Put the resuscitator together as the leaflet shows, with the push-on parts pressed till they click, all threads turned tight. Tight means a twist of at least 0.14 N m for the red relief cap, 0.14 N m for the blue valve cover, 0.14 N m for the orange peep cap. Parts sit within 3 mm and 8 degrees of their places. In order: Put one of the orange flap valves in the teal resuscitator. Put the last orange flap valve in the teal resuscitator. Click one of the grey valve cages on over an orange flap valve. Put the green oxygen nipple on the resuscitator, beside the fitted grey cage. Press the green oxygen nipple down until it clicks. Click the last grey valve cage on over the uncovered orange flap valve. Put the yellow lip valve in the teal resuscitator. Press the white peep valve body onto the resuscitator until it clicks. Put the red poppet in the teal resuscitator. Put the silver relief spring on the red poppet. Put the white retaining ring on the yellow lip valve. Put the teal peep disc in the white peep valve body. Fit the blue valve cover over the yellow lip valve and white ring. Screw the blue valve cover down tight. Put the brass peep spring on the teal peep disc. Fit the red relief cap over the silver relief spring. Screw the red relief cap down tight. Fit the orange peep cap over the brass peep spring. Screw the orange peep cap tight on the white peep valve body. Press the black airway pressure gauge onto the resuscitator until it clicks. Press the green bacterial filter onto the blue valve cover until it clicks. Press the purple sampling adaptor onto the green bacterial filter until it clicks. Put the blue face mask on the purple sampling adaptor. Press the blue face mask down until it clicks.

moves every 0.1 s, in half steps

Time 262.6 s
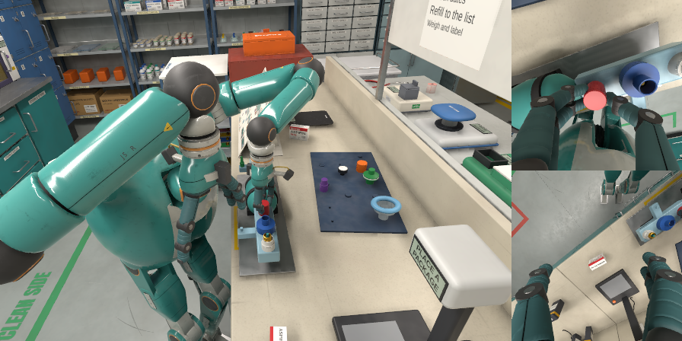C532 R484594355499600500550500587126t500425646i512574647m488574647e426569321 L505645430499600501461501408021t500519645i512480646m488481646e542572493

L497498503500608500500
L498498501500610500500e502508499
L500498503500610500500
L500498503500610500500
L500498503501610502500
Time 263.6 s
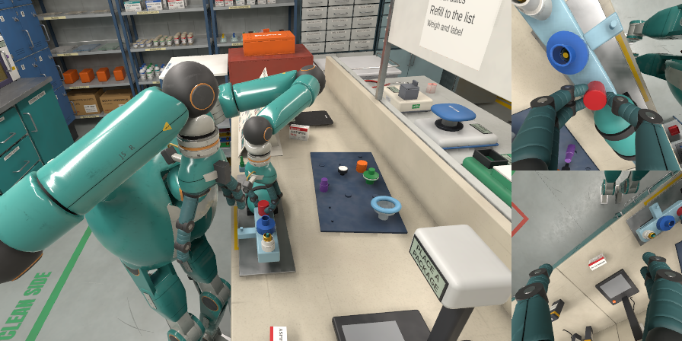C532 R484594355499600500550500587126t500425646i512574647m488574647e426569321 L505645431502600500416502554021t500519645i512480646m488481646e543578493

L501498502500558500500
L502498499500556500500
L502496499500538500500
L500500500500494500500
hold
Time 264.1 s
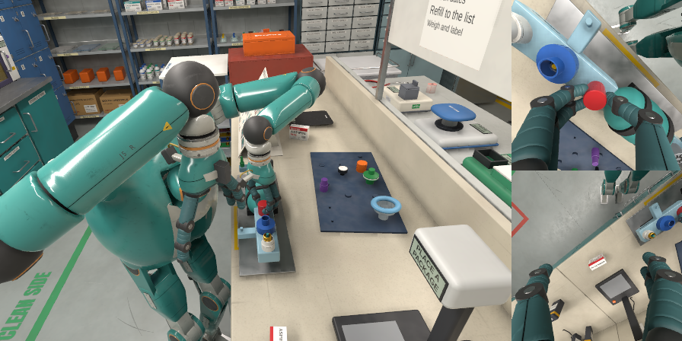C532 R484594355499600500550500587126t500425646i512574647m488574647e426569321 L505645431503600500433502574021t500519645i512480646m488481646e544580494

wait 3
L500500500500498500500t500476489i500519493m500520493
Lt500490497i500508498m500508498
Lt500501500i500499500m500499500
Lt500502500i500498500m500498500
Lt500503500i500497500m500497500
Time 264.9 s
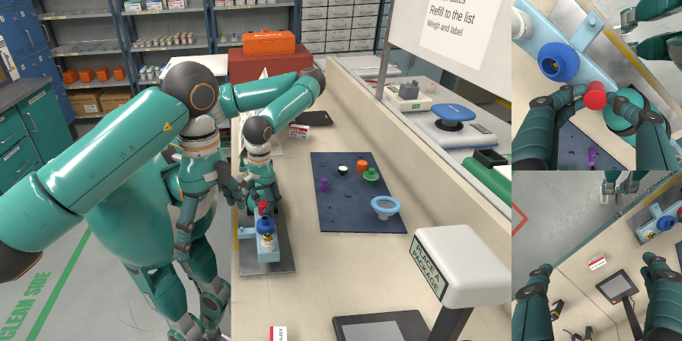C532 R484594355499600500550500587126t500425646i512574647m488574647e426569321 L505645431503600500430502571025t500521645i512479646m488479647e544580494

Lt500503500i500496500m500496500
Lt500506500i500494500m500494500
Li500497500m500496500
Li500498500
L500492500
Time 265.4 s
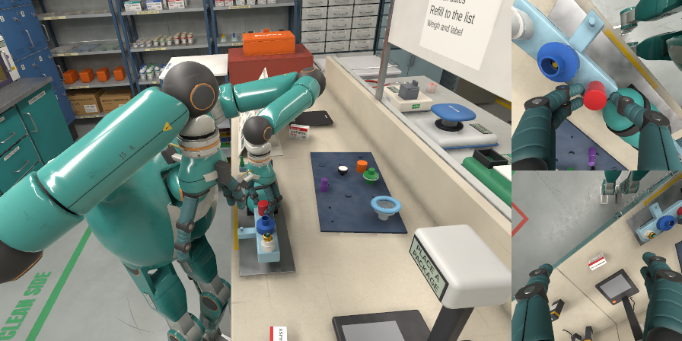C532 R484594355499600500550500587126t500425646i512574647m488574647e426569321 L505645431503600500430502571037t500528645i512473646m488473647e544580494

L500478500500500503500
L511464507501496504500
L528452521501488504500
L547456539500480503500t500503500i500497500m500497500
L568474558500472500500
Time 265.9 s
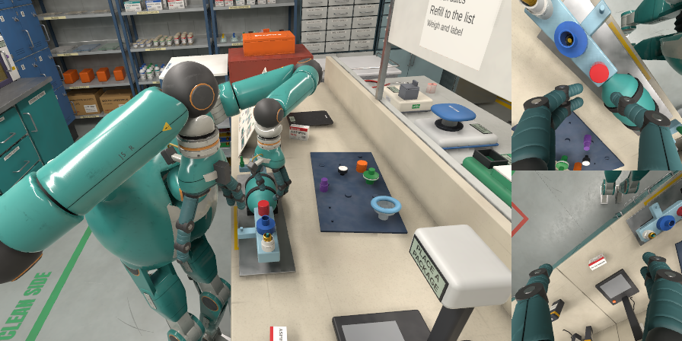C532 R484594355499600501550500587126t500425646i512574647m488574647e426569321 L512635437500600500422500563040t500529645i512472646m488472647e542576503

L580492569500466500500e481494606
L584502571500464500500e474496601
L585506570501464502500e471500591
L584508571503464500500
L584510571502464499500
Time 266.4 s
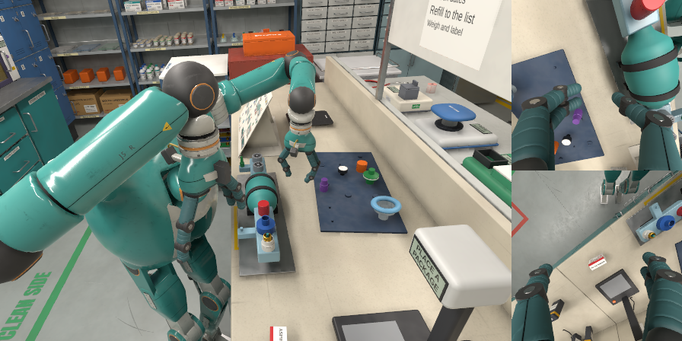C532 R484594355499600501550500587126t500425646i512574647m488574647e426569321 L535636457499600500406499534043t500531645i512470646m488470647e535575529

L584512571500464497500
L584512568502466499500
L585514570500466500500
L583516569500464500500
L583516569502464499500
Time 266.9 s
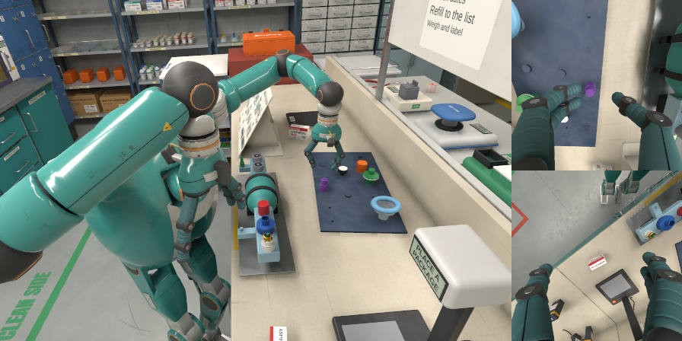C532 R484594355499600500550500587126t500425646i512574647m488574647e426569321 L557640476499600500400499502043t500531645i512470646m488470647e527577543

L584516568502466499500
L584518568500466497500e490502513
L583520569500464497500e494500508
L583520569502464499500
L583522569500466500500
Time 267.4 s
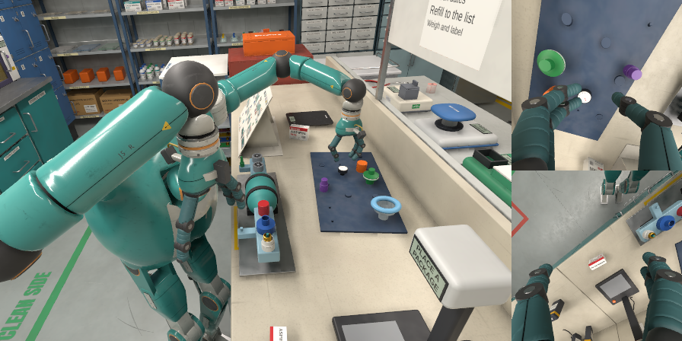C532 R484594355499600500550500587126t500425646i512574647m488574647e426568322 L579645495499600500405499469043t500531645i512470646m488470647e526578546

L584526568502466499500
L579526565502466499500
L567524556502472499500
L554522544500478497500
L538520531500484497500
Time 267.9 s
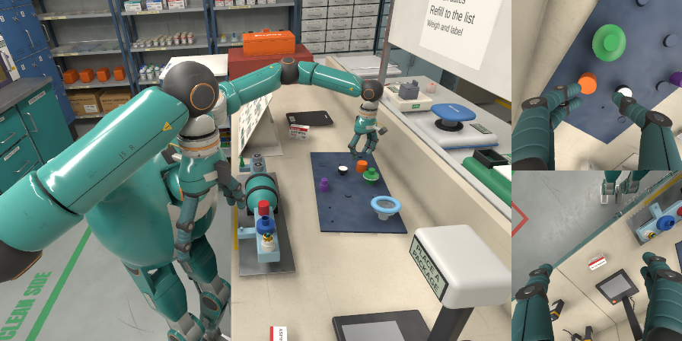C532 R484594355499600500550500587126t500425646i512574647m488574647e426568322 L597651511499600500416499446044t500531645i512470646m488470647e530583542

L522514518502490499500
L512510508
L505508503500498500500
hold
L500502500
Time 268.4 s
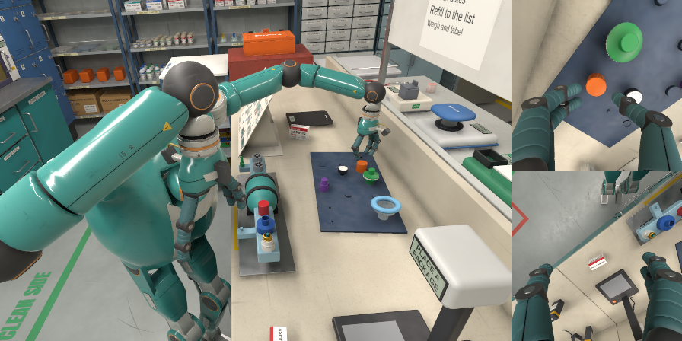C532 R484594355499600500550500587126t500425646i512574647m488574647e426568322 L599653513500600500418500443044t500531645i512470646m488470647e531585541

hold
L500500500
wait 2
L500510500
L500522500
L500534500
L502540499t500496500i500504500m500505500
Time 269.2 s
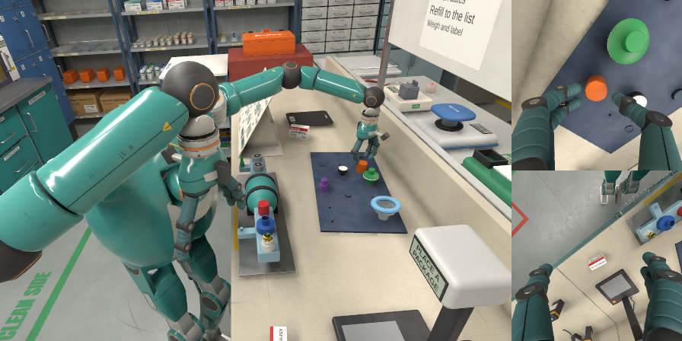C532 R484594355499600500550500587126t500425646i512574647m488574647e426569322 L599659513500600500418500443043t500531645i512470646m488470647e532587540

L499536498t500495500
L499526498i500504500m500506500
L498514501t500495500i500504500m500506499
Lt500495500i500504500m500506499
Li500504500m500505500
Lt500501500i500504500m500501500
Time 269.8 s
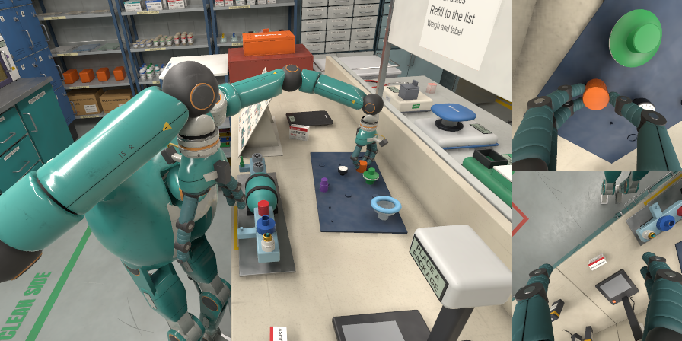C532 R484594355499600500550500587126t500425646i512574647m488574647e426568322 L599663513500600500418500443030t500524646i512476646m488477647e532589540

Lt500497499i500501500m500502499
Lt500491498i500504499m500506498
Lt500487496i500507498m500509497
Lt500490497i500506498m500507498
L502498499i500507498m500508498
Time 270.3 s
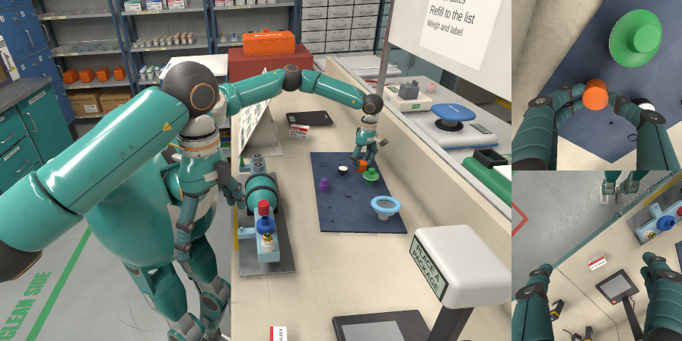C532 R484594355499600500550500587126t500425646i512574647m488574647e426569322 L599663513500600500418500443028t500523645i512477647m488478647e532589540

L502486499
L496472495
L478458474500496500500e489470509
L457452447500494500500
L443456430500492500500
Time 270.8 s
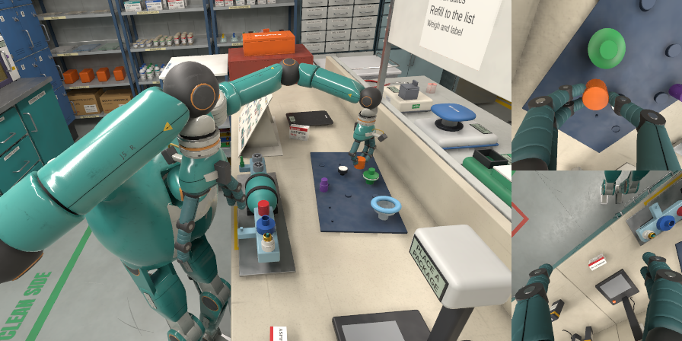C532 R484594355499600500550500587126t500425646i512574647m488574647e426569321 L593654505500600500420500440028t500523645i512477646m488478647e531584542

L438462424500492500500
L435466421500490500500
L434468420500490500500
L433470418500492500500
L433472418500492500500
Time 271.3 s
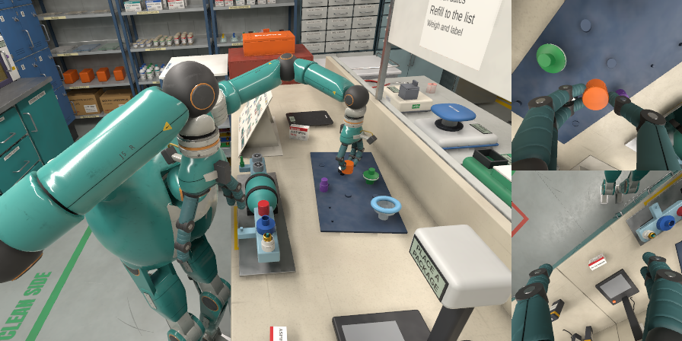C532 R484594355499600500550500587126t500425646i512574647m488574647e426569321 L576646483501600500425501434028t500523645i512477646m488478647e530580542

L433474418498490501500
L434476420500490503500e517490468
L434476417500490503500e520486461
L433476418500490500500
L432476416500490500500
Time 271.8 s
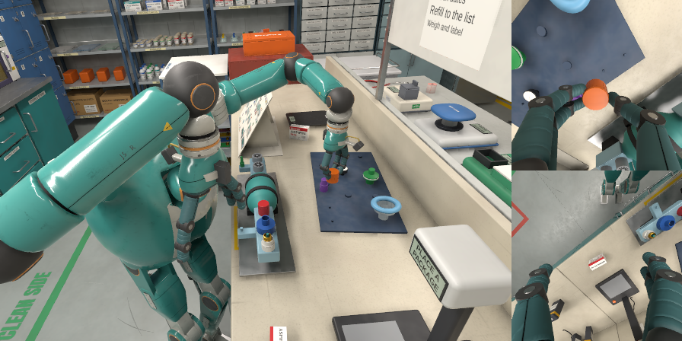C532 R484594355499600500550500587126t500425646i512574647m488574647e426569321 L558639461501600500431501428028t500523645i512477646m488478647e534577533

L433478418500492500500
L433478418500492500500
L433480418498490501500e520486429
L433480418498490501500
L433480418500490500500
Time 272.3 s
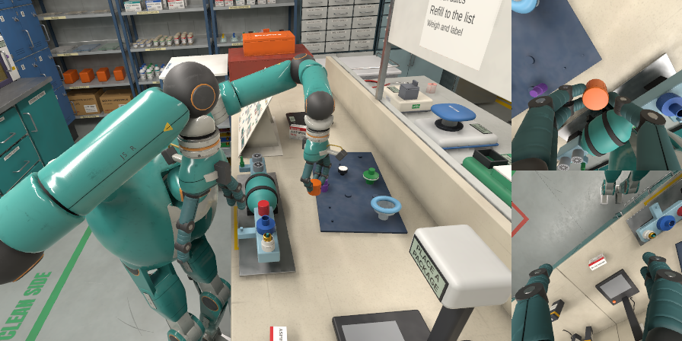C532 R484594355499600500550500587126t500425646i512574647m488574647e426569321 L540633438500600500437500422028t500523645i512477646m488478647e540574515

L432480416500492500500
L433482418500492500500
L434484417498490501500e496484407
L433484415498490501500e490482405
L433486418500490500500e484484405
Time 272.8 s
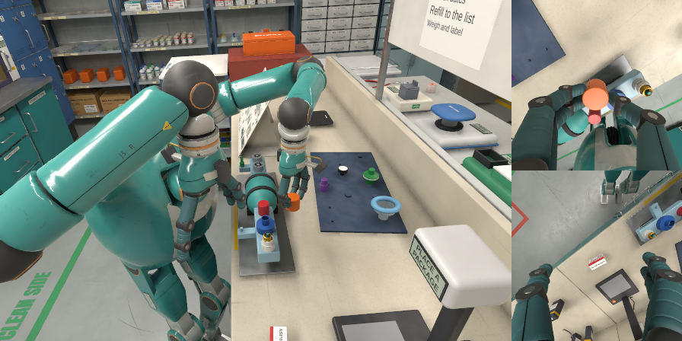C532 R484594355499600500550500587126t500425646i512574647m488574647e426569322 L523629415500600500444500417028t500523645i512477646m488478647e541571490

L431490419500490500500e480488406
L439492426500492500500
L449494438498494501500
L465500457498496501500
L476504471
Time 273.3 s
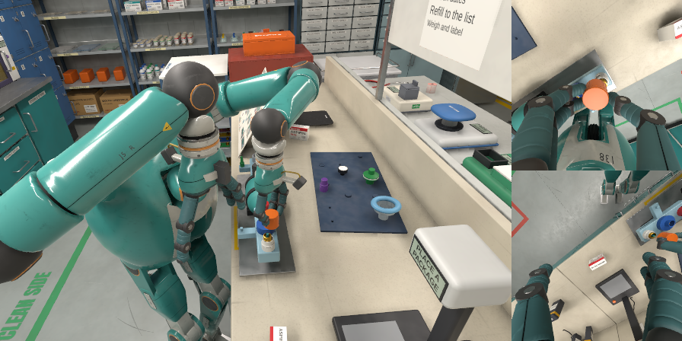C532 R484594355499600500550500587126t500425646i512574647m488574647e426569322 L509627399500600500449500414028t500523645i512477646m488478647e536569469

L487506485499498498500
L495504491
L497504497
L499502498
hold
hold
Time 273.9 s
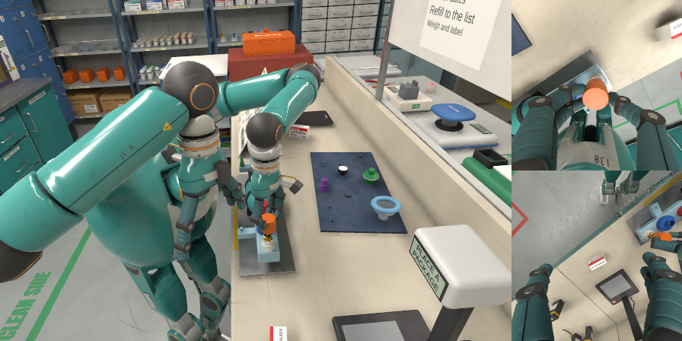C532 R484594355499600500550500587126t500425646i512574647m488574647e426569322 L508628397500600500450500413028t500523645i512477646m488478647e535569466

hold
L498508501500500503500
L496516501
L497522500
L498522501
L500520500
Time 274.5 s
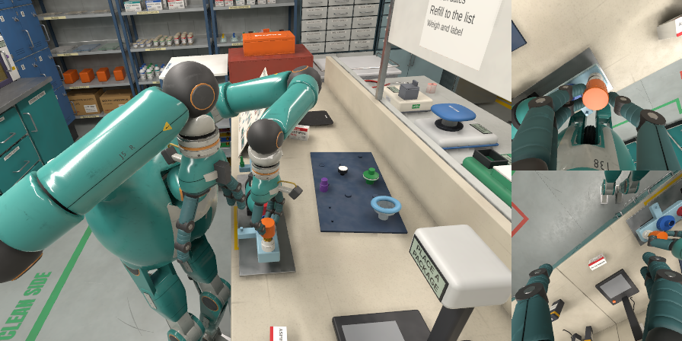C532 R484594355499600500550500587126t500425646i512574647m488574647e426569322 L507632397499600500450499413028t500523645i512477646m488478647e535571466

L500518500
L500520500
L498520501
L500518500
L500514500
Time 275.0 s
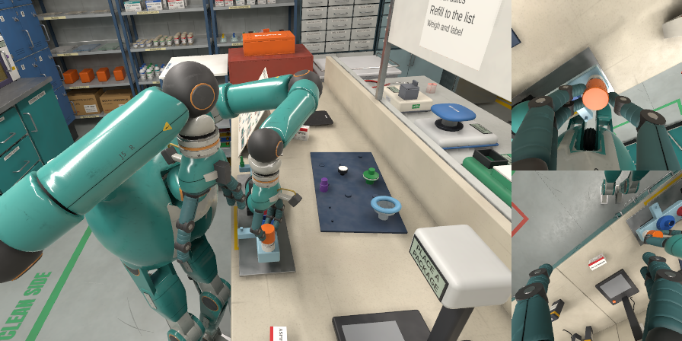C532 R484594355499600500550500587126t500425646i512574647m488574647e426569322 L507637397499600500450499413028t500523645i512477646m488478647e536574466

L500508500
hold
Lt500490497i500508497m500510497
Lt500489497i500509497
L499502498501506502500t500488496i500510497m500512497
L499502498501544502500m500511497
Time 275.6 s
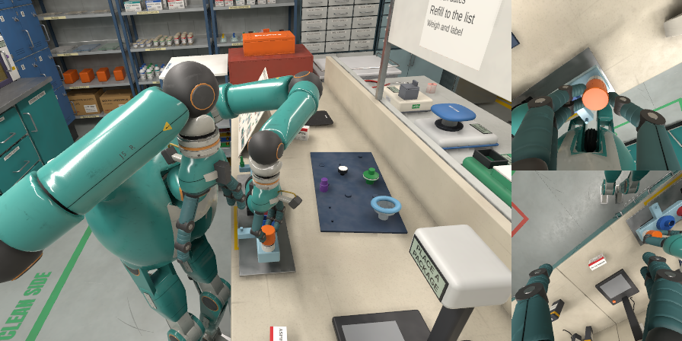C532 R484594355499600500550500587126t500425646i512574647m488574647e426569322 L507638397499600500446500416028t500522645i512477646m488478646e536575466

L497502500500584500500
L498502501500604500500e503510497
L498502501500608500500
L498502501500608500500
L500502500498610501500
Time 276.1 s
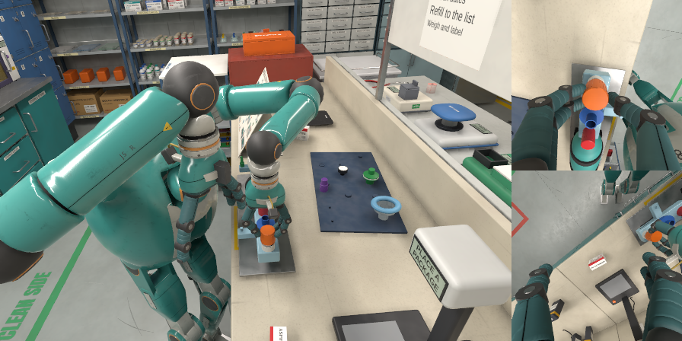C532 R484594355499600500550500587126t500425646i512574647m488574647e426569321 L507638398500600501400500494028t500522645i512477646m488478646e537578465

L500502500498610501500
L500502500500610500500
L500502500500608500500e500508500
L500502500500608500500
L500502500500610500500
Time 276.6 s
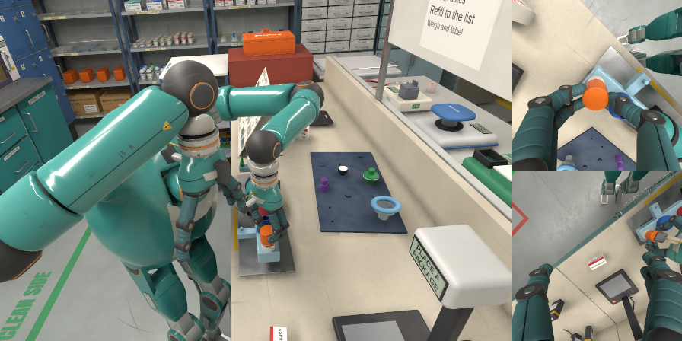C532 R484594355499600500550500587126t500425646i512574647m488574647e426568322 L508639398501600500440501580028t500522645i512477646m488478646e538581466

L502502499500610500500
L502502499500610500500
L500502497500600500500t500491497i500507498m500508497
L499502498500566500500t500497499i500502499m500503499
L499502498500528500500t500501500i500499500m500499500
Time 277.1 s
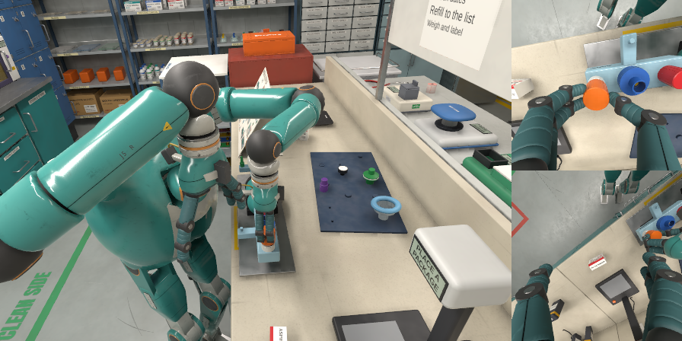C532 R484594355499600500550500587126t500425646i512574647m488574647e426569322 L508639398502600499513501599029t500524645i512478646m488478646e538584466

Lt500501500i500497500m500497500
Lt500502500i500496500m500496500
Lt500503500i500495500m500495500
Lt500506500i500495500m500494500
hold
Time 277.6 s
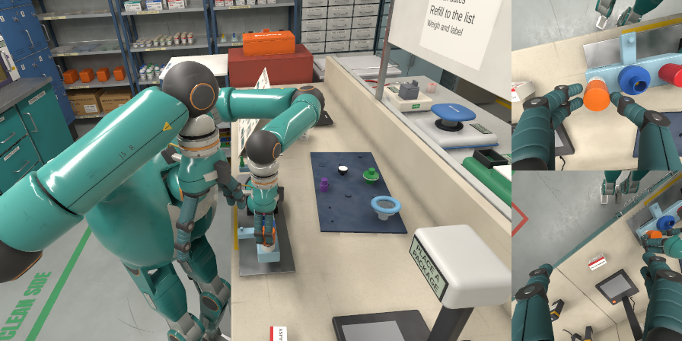C532 R484594355499600500550500587126t500425646i512574647m488574647e426569321 L508639398502600499517501599039t500528645i512472646m488473646e538585466

L500500500500502500500
L500500500500504500500t500501500
L500500500500488500500
L500500500500462500500
L500500500500432500500
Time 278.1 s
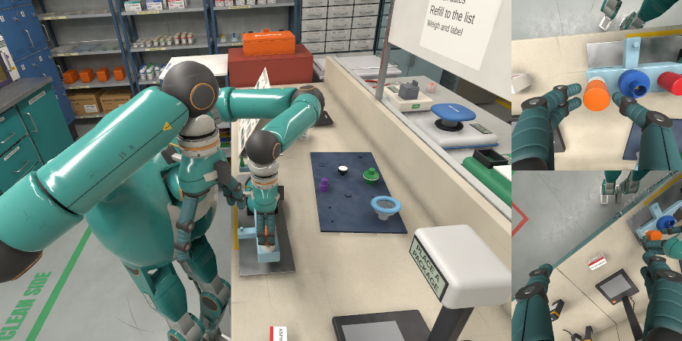C532 R484594355499600500550500587126t500425646i512574647m488574647e426569322 L508639398502600499499501600044t500531645i512470646m488470646e538584466

L498500501500406500500e498486501
L498500501500392500500
L500500500500388500500
L499500498500388500500
L499500498500388500500
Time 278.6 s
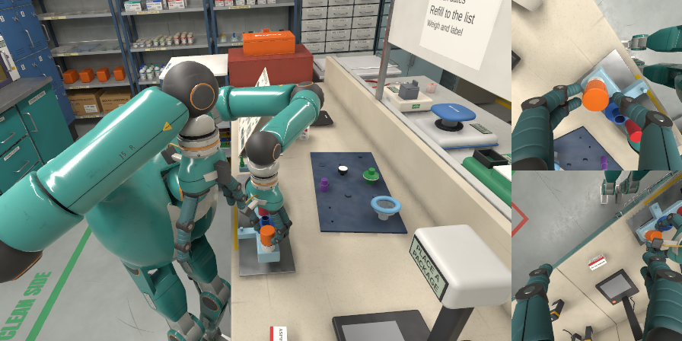C532 R484594355499600500550500587126t500425646i512574647m488574647e426569321 L507639398501600501416501554044t500531645i512470646m488470646e537581465

L499500498500388500500e497482500
L500500500500386500500
L499500498500386500500
L500500497500386500500
L500500497500388500500
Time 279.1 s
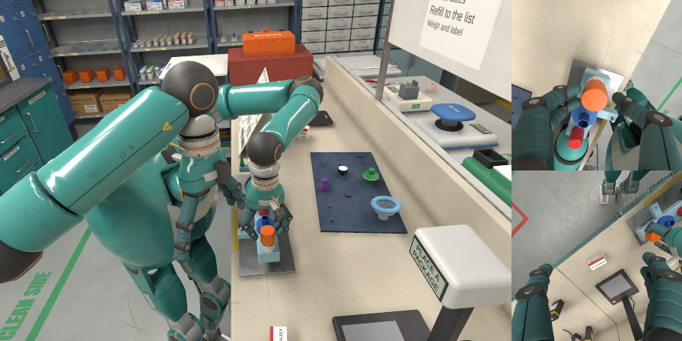C532 R484594355499600500550500587126t500425646i512574647m488574647e426569321 L507639397499600501411500455044t500531645i512470646m488470646e537578465

L502500499500388500500
L503500500500388500500e495478504
L502500499500386500500
L500500500500388500500
L500500500500388500500
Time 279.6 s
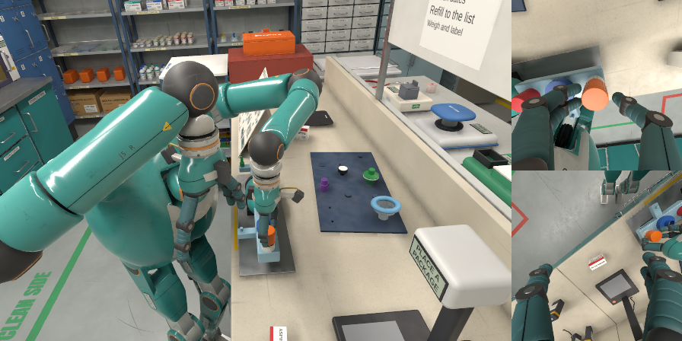C532 R484594355499600500550500587126t500425646i512574647m488574647e426569321 L507639397498600499493499400044t500531645i512470646m488470646e536573466

L503500500500386500500
L503500500502388499500
L501500502502388499500e492474499
L500500500500388500500
L501500502500386500500
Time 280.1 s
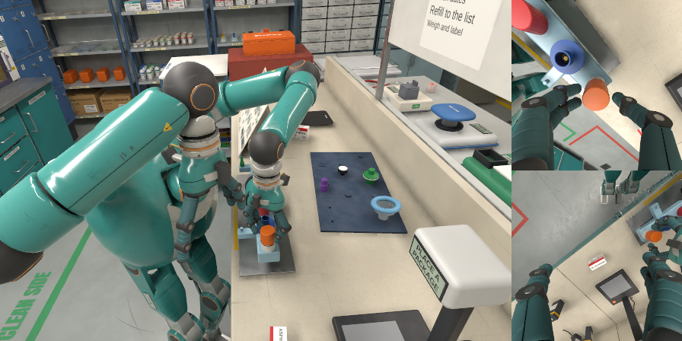C532 R484594355499600500550500587126t500425646i512574647m488574647e426569321 L508639397499600498582500443044t500531645i512470646m488470646e534567466

L501500502500386500500
L501500502500388500500t500495500i500504500m500505500
L501500502500386500500e486470499
L501500502500386500500t500495500
L498500501500386500500t500495500i500504500m500504500
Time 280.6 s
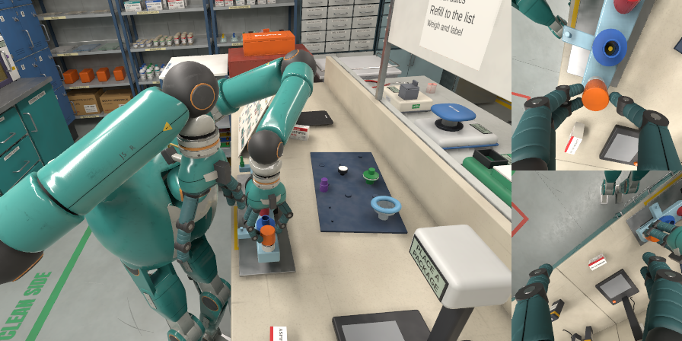C532 R484594355499600500550500587126t500425646i512574647m488574647e426569321 L508639397501600498590500543035t500526645i512474646m488475646e531560466

L498500501500412500500t500495500m500504500
L501500502500456500500t500498500i500504500m500504500
L500500500t500501500i500504501m500499500
Lt500496499i500501500m500502500
L500500500500524500500t500490497i500504498m500506498
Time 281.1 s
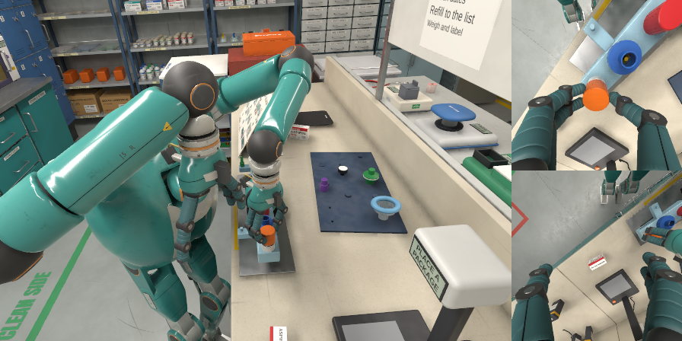C532 R484594355499600500550500587126t500425646i512574647m488574647e426569321 L508639398501600498575501566031t500525646i512476647m488476647e530558466

L502500499500568500500t500485495i500507497m500510497
L500500497500598500500i500509497
L499500498500608500500
L499500498500610500500
L499500498500610500500m500509498
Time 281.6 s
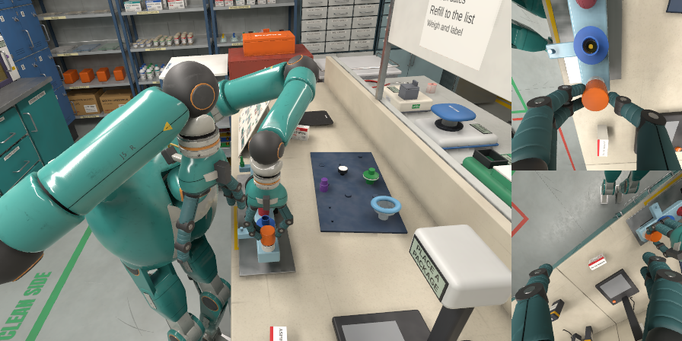C532 R484594355499600500550500587126t500425646i512574647m488574647e426569321 L508639397500600498598500482029t500523645i512477646m488477646e533564467

L497500497500612500500e507520499
L497500497500612500500
L497500500500610500500
L497500500500610500500
L497500500500608500500
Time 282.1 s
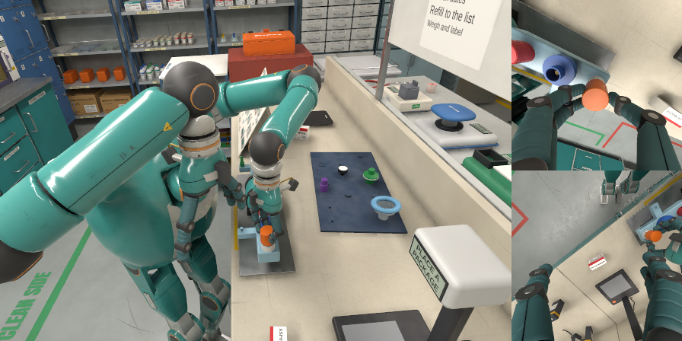C532 R484594355499600500550500587126t500425646i512574647m488574647e426569321 L508639397499600499537500407029t500523645i512477646m488477646e535570466

L497498500500610500500
L497498500498610501500t500489497i500508498m500508498
L497500500498610501500t500491498i500506499m500506499e503512497
L497500500500610500500m500507498
L498500501500610500500
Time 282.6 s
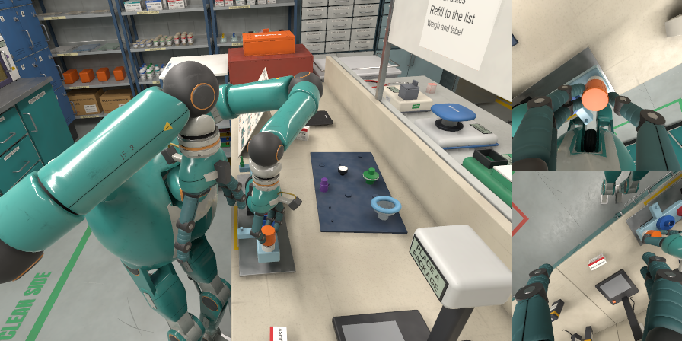C532 R484594355499600500550500587126t500425646i512574647m488574647e426569321 L507639397499600501441500419030t500523645i512476646m488477647e536575465

L498500501500610500500i500507498
L498500501500610500500t500492497
L500500500500610500500
L500500500498610501500t500491497i500508498
L500500500498608501500i500507498e503508503
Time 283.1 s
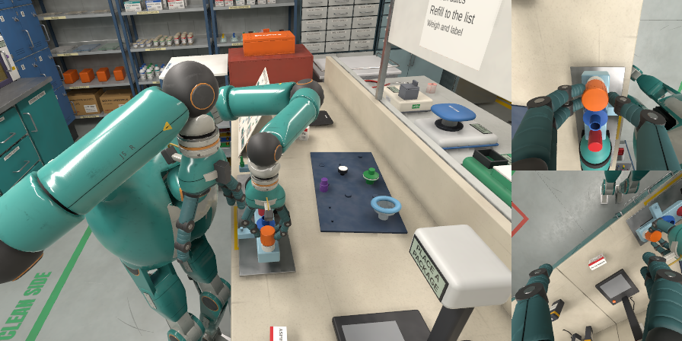C532 R484594355499600500550500587126t500425646i512574647m488574647e426569321 L507639398500600501400500507030t500523645i512476646m488477647e537580465

L500500500500610500500t500490497i500508498m500508498
L500500500500610500500t500489496i500509497m500509497
L500500500500610500500t500487496i500510497m500510497
L502498499498610501500
L502498499498610501500
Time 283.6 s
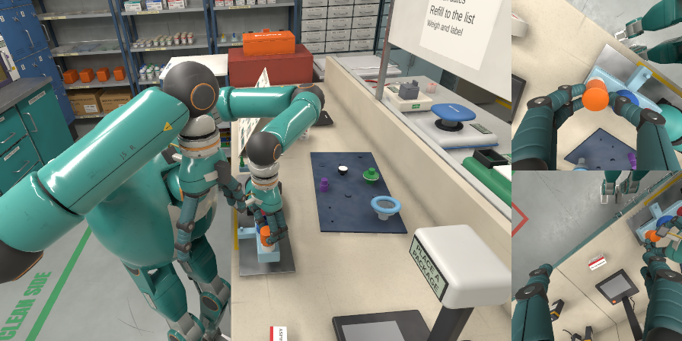C532 R484594355499600500550500587126t500425646i512574647m488574647e426569321 L508639398501600500453501588029t500523645i512477646m488477646e538583466

L502500499500610500500
L500500497499610498500
L500498497500588500500t500493498i500505499m500505499
L499498498500546500500t500499500i500499500m500499500
L499500498500514500500t500501500i500498500m500498500
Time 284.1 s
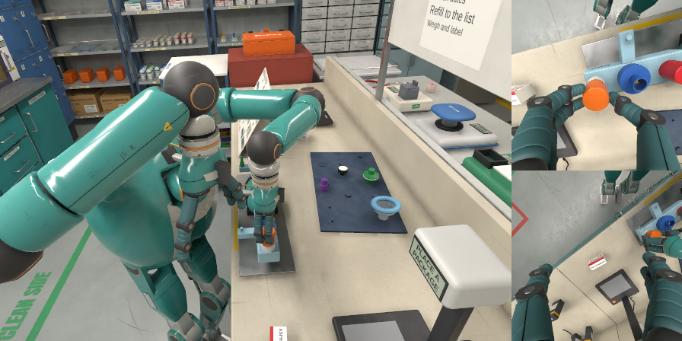C532 R484594355499600500550500587126t500425646i512574647m488574647e426569321 L508639398501600499521501598030t500524646i512476646m488477646e539585466

Lt500502500i500497500m500497500
Lt500503500i500496500m500496500
Lt500506499i500495500m500495500
L500500500
hold
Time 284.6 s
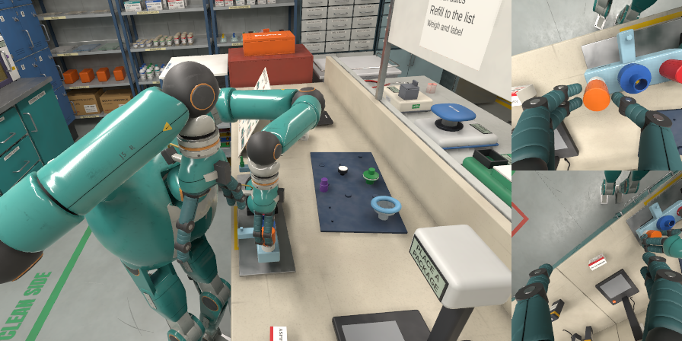C532 R484594355499600500550500587126t500425646i512574647m488574647e426569321 L508639398501600499522501598043t500531645i512471646m488471647e539585466

L500500500500502500500t500501500
Lm500499500
L500500500500482500500e498490501
L500500500500452500500
L498498501500424500500
